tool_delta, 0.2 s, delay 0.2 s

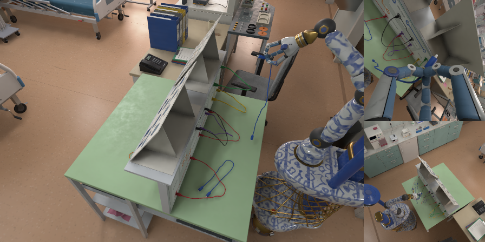R 395 608 925, -67 70 24, -4 -36 93, 0, tips 0 -8 133, 8 1 130, -3 6 135. Base. Camera 1185, 0 75 66, 100 0 0

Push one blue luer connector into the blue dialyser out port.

R501499500500500500500t500510492i490497493m514487486 B500501500
